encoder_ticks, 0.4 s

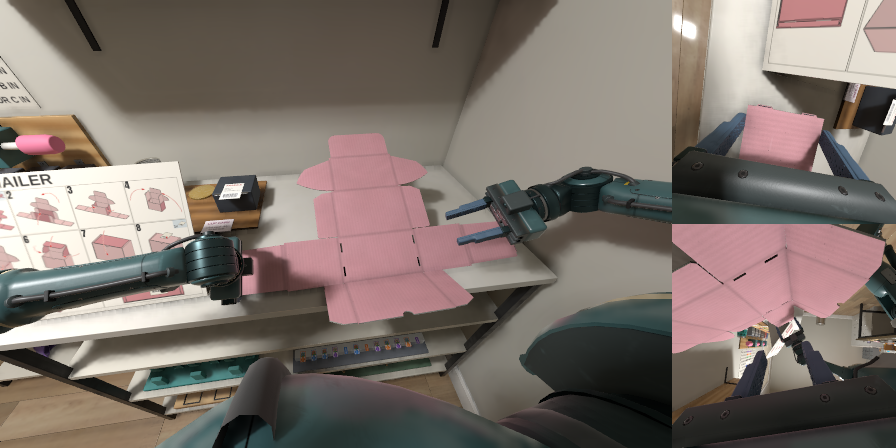R joints 32 102 -51 104 -12 63 -121, 368 -348 988, 25 88 -41, -95 12 -30, 49. L joints 78 35 -96 118 41 -87 172, 475 116 865, 56 10 -82, 83 -11 55, 102. Torso joints 355. Base. Head -15 41. Camera 111 -23 1290, 72 -20 -66, -27 -96 0
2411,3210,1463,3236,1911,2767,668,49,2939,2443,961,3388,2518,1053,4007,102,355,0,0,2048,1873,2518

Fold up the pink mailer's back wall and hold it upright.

2389,3113,1506,3034,1932,2943,868,49,2758,2478,1061,3510,2270,947,4005,88,355,0,0,2048,1873,2518
